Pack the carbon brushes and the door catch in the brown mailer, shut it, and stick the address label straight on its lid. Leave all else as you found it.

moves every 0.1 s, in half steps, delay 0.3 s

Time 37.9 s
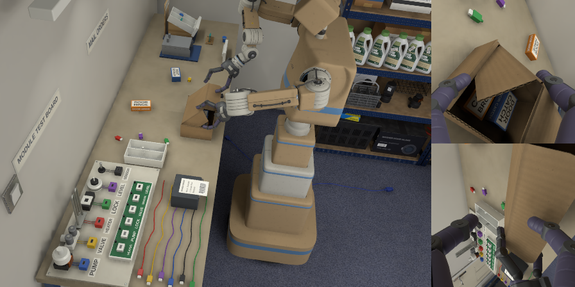C544 R520802650434572479574567496057t500463646i500536646e558730713 L510825622420555524463423552078t500547647i500453647e542751561

R502508501i500504501 L407490503497520473500t500501500e504468450
L396494510496524471500t500502500e504492472
Ri500505501 L396500516496524471500
L417506539497522473500
Ri500505501 L442510564498520476500
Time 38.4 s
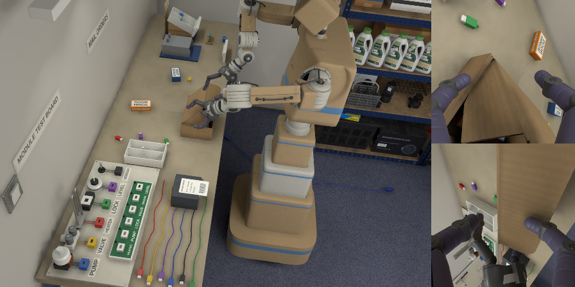C544 R519806645439576476579560491053t500464646i500533646e557733711 L496824622431566530459430558076t500546646i500453647e541740556

L469516587499516480500
L489520596499512485500
L502520591500508489500
R502500501 L510518570498506493500
R502504501501500498500 L513514539500504496500
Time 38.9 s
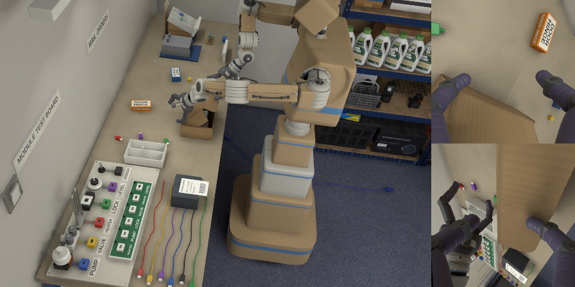C544 R519807645440576476579560491055t500464646i500536647e557733711 L477827634454580538456442569078t500547646i500453647e541743570

R500510500i500503500e499522508 L515508512
R498516499500500496500e498528512 L513504500
R498524499498500493500 L510500497
R497532501498500493500
R496532500500500496500 Li500497500
